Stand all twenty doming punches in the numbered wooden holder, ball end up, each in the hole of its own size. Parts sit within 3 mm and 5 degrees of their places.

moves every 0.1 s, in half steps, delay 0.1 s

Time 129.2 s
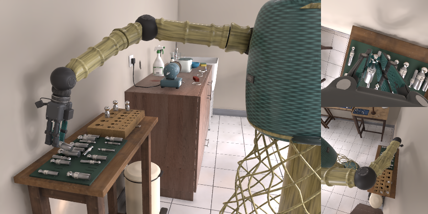C518 R404599474476597494523512597024e486501567

R529480580512502534500e525442563
R529482578510502533500e525454561
R527486578512502534500
R529488578512504534500
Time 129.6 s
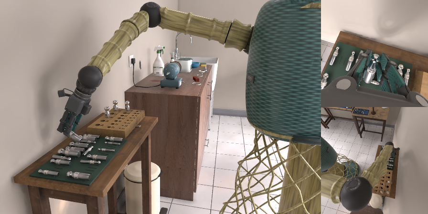C518 R410595491450587501521511597024e491487581

R530488574512504534500
R528488576514502536500
R528490576514504536500
R528490576512504536500
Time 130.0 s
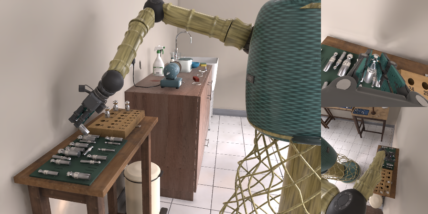C518 R416593508429570509521508598024e496483592

R528490574512504536500
R529490576514504536500
R528492576514504536500
R528494576514504536500
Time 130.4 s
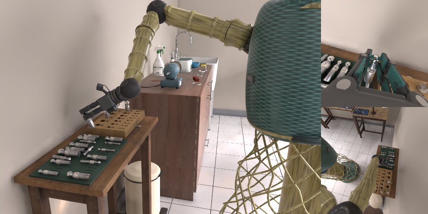C518 R422590525413547517521505598024e499485602

R529496578514506536500e505524523
R529498578514506536500e504526521
R531502584514506536500e505532525
R529512578511506529500e505534525
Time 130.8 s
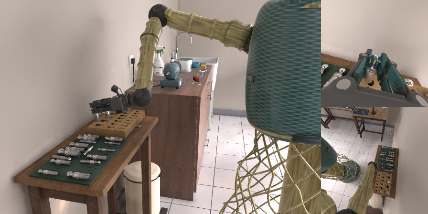C518 R428589542405520523523502597024e501490609

R525524561506504519500e504532519
R514522536503502508500
R504510515
R502500502
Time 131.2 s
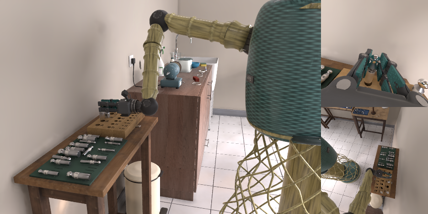C518 R433593555403505525525501597024e503496613

hold
hold
hold
hold
R500498496
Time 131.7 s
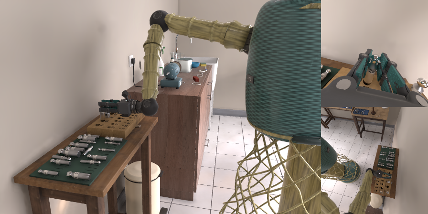C518 R433594556403505526526501597024e503496614

hold
hold
R500496498
hold
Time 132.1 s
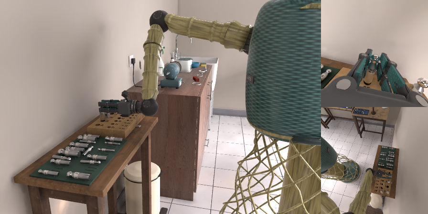C518 R433594555403505526526501597024e502496613

R500498498
R500506500
R498512500500500498500
R500512500
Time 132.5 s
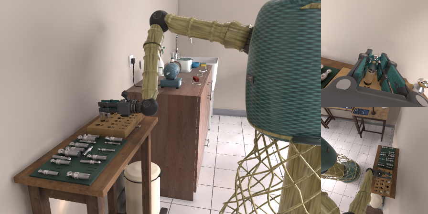C518 R433594555403505526526501597024e502497613

R500506500
hold
R500498498
hold
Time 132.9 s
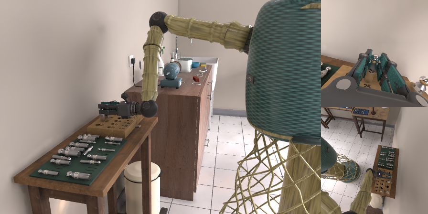C518 R432596555404506526526500597024e502498613

hold
R500510498
R500524498
R500528498
R500524498
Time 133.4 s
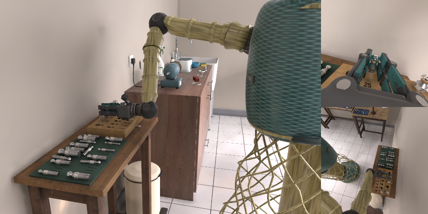C518 R432599555404506526526500597024e501500612

R502512498
hold
hold
R500498498
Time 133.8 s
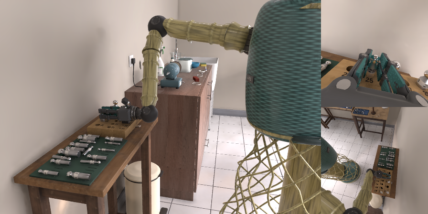C518 R432602555404506526526500597024e500503612

R500500498500500500510
R500500498500500500508
hold
R502498502
R504498500
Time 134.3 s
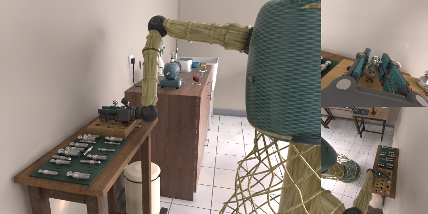C518 R432602555404506526526500597032e500503611

R517490496
R534482488500500498500
R545472477495498489500e511470509
R544470465490494479500e518452516
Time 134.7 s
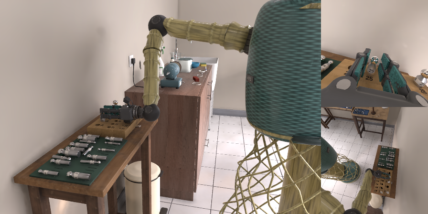C518 R436600554404507526526500597032e501501612

R518480452487492472500
R488494444486492468500
R470502442486494466500
R468502444486494466500
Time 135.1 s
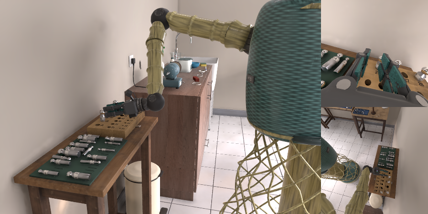C518 R440597545406527519521504598032e504493614

R470500444484492466500
R472500444484492466500
R470502444486494466500
R468502442486494466500
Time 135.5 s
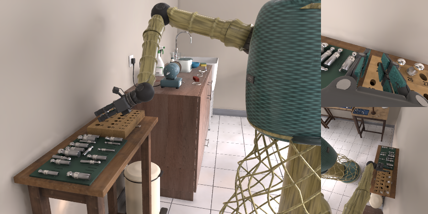C518 R434597533415551511518510598032e504487612

R468502442486492464500e494464467
R470502446486492464500
R468498448486494466500
R468500446486496466500
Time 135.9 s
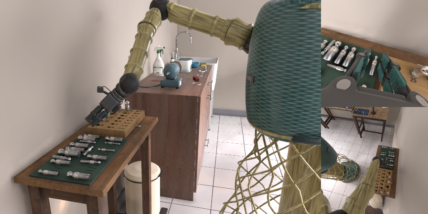C518 R427598520431572501517515597032e502480605

R468502446488496466500
R468502446488496466500
R470502446488496466500
R468502446488496466500e477536473
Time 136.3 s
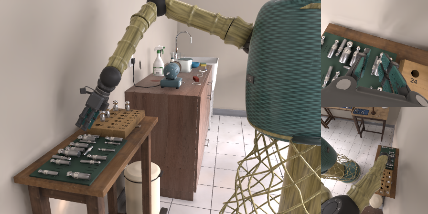C518 R420599509451587492518519596032e499475593

R468504446488496466500e474562485
R470508446488496466500e472574483
R468510444488496466500e469580470
R468512442490496467500
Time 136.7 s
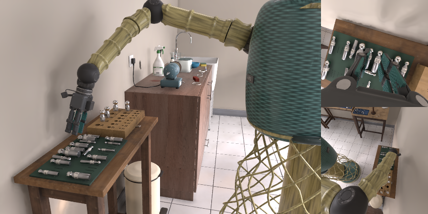C518 R413600497476595483521522595032e494486587

R472516448493496475500
R477520457493498487500
R487514474496500496500
hold
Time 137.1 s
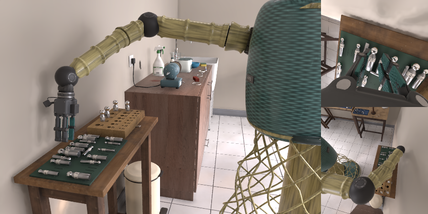C518 R407603486495597477523524594032e488501578

R500498498
hold
R500502498
R498512500500500498500
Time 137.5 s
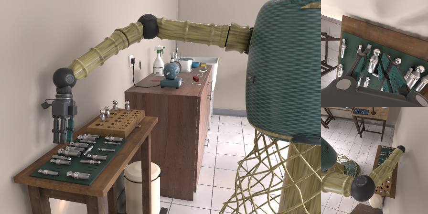C518 R406604484495597476523524594032e488502576

R496524502500500496500
R494534499498500496500
R494538497
R496532498
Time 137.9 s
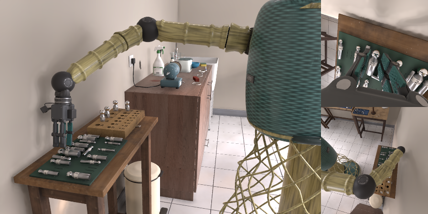C518 R405609484498597476523524594032e487506575

R500526496
R498516496
R500512496
R500506498
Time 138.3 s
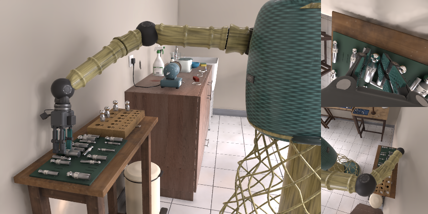C518 R405614483498597475524524594032e486510573

hold
hold
hold
R502500500500500500468
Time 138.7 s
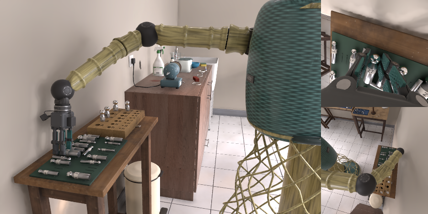C518 R405615483498597475524524594032e486511573

hold
R500498498
hold
R500488502
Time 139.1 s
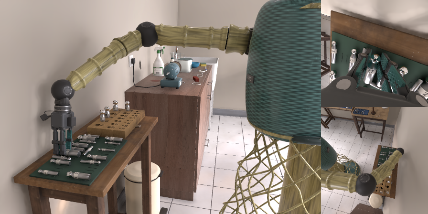C518 R405615483498597475524524594026e486511573

R502470502
R508446517502502504500
R517426540505502513500
R527426560506502521500
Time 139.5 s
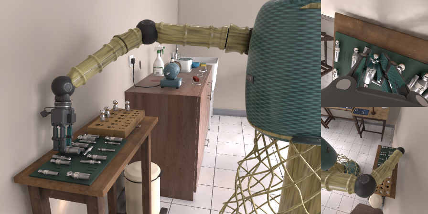C518 R405610485496597476524524594026e487506575

R534442568507502527500
R536458573510502531500
R538466575510504533500
R540468573510504531500
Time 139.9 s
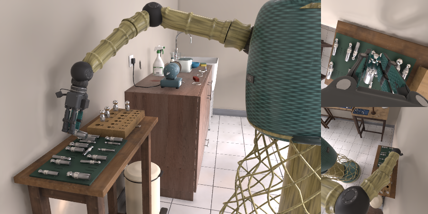C518 R412598499475595482520523595026e494485590

R541470579512504532500
R539474581514504532500e542444541
R539480577513504530500
R539482577512506532500
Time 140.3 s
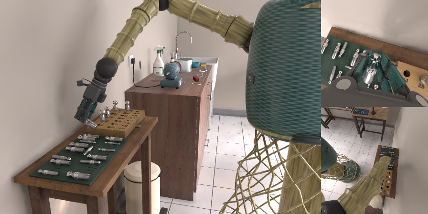C518 R420592516450586491517520596026e504468598

R539480577512506534500
R540480575514504534500
R538482575514504532500
R536484575514506532500
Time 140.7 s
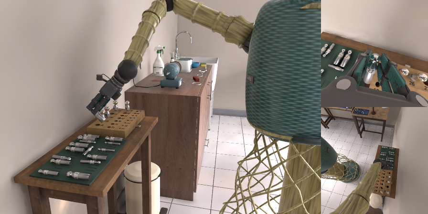C518 R428588533430572500516516597026e512470615

R537484577514508534500
R537484579514506534500
R539484581514506534500e534530556
R537484581514508534500
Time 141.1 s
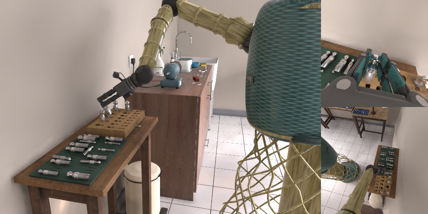C518 R436584550415552509517511598026e520476629

R535486579514508534500
R533492580514508532500
R529494584516508532500
R511510578516508532500e508542521
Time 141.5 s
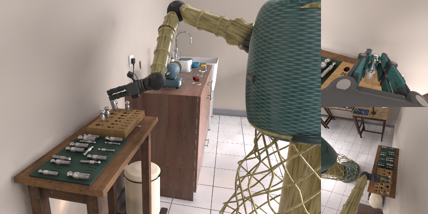C518 R444581568406528518520506598026e527483641

R483534560514508532500e473552491
R468552535509508523500e455554475
R474558515507504513500e455550469
R487542505503502506500
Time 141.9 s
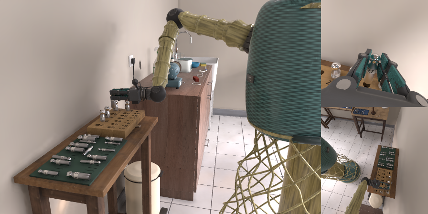C518 R442587581403505525525501597026e524494641

hold
hold
R498498496
R498498496
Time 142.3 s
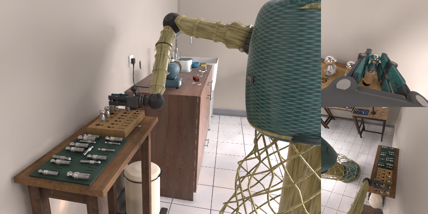C518 R440593582403502526526501597026e521498639

R498502498
R500510498
R500514498
R500510498
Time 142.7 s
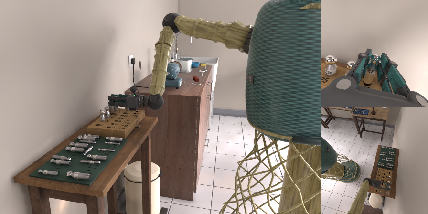C518 R440594582403502526526501597026e520499638

R500504500
hold
hold
hold
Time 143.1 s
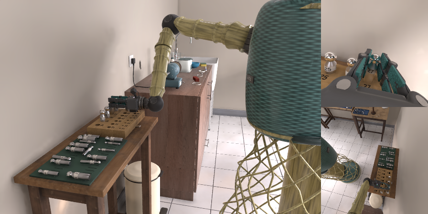C518 R440596582403502526526501597026e519500637

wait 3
R502496498
hold
hold
R502496500
hold
R500498498500500500507
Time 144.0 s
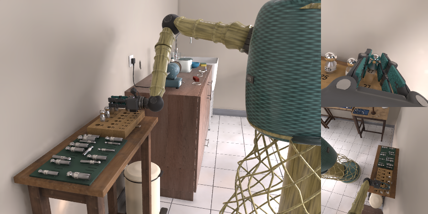C518 R440596582403502526526501597026e519500638

R500506498
R500512498500500498500
R502516500498500496500
R502518500498500496500
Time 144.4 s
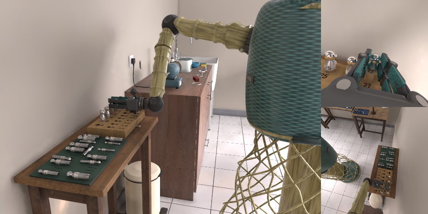C518 R440597582403503526526501597026e519501637

R502520498498500496500
R502518498
R502508498500500498500
hold
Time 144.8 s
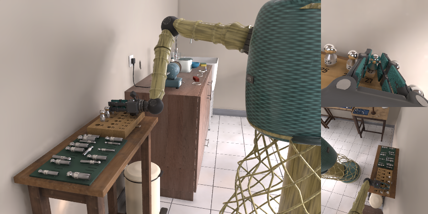C518 R440602582404506526526501597026e518503637

R502498498
hold
R502498498500500500510
R500498498500500500508
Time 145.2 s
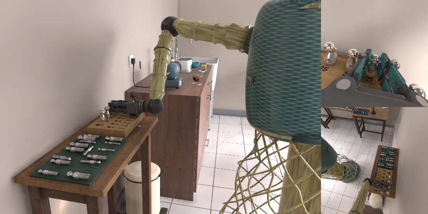C518 R440602582404506526526501597026e518503637

hold
hold
R504498498
R519490494
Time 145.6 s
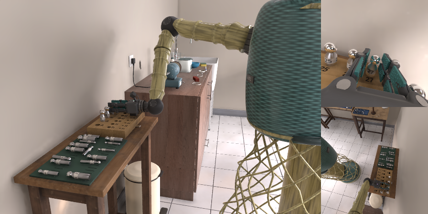C518 R440602582404506526526501597035e518503637

R534480486500500498500
R546472467499500494500e506476503
R547470445495500487500e499470494
R523482420493500477500e481472472
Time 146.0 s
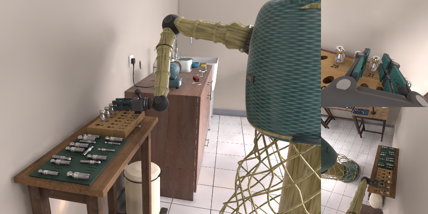C518 R448598577404510525526501597035e519501638

R499494403492500469500
R484502393492500465500
R482502391490500465500
R482502393490500465500
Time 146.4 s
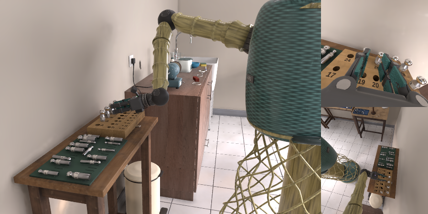C518 R447597556409533524526500597035e513495629

R482502393490500465500
R480502393490500463500e464468431
R478504393490498463500e466470430
R480502393488498464500e468476430
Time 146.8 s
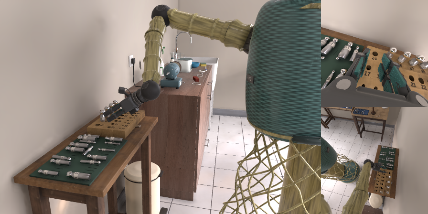C518 R443598534421557521526500597035e505489615

R480504393488500464500e469484434
R480504395490500463500
R480504395490500463500
R480502395488500464500
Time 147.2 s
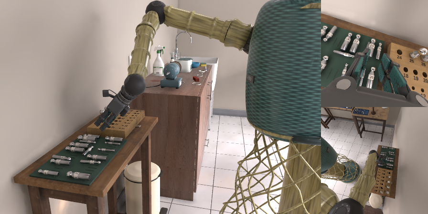C518 R439599510440578517526500597035e498486599

R480504395488500464500
R480504397490498465500
R480506397490498465500
R480506397490500467500
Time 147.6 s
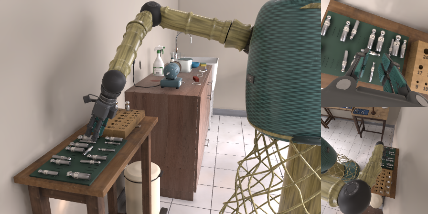C518 R435600487463592510526500597035e492488583

R482506397490500467500
R479506399490500465500
R480508397490500467500e479568419
R480512397489500471500
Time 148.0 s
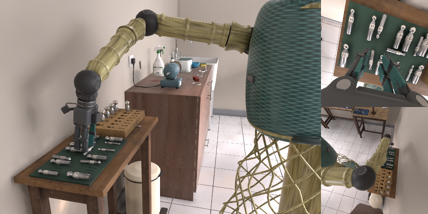C518 R431601465490599504526499597035e486498565

R481512401493500477500
R485514420496500485500
R489516440497500494500
R494512469
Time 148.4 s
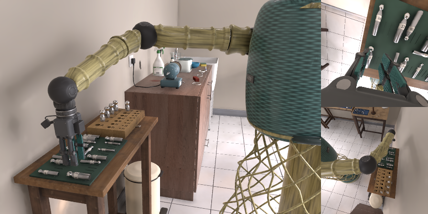C518 R428604445506600499526499597035e484511546

R499502490
hold
hold
hold
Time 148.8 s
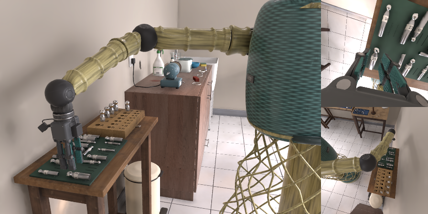C518 R427605443506600498526500597035e484513541

hold
R498502504
R497502506
hold
hold
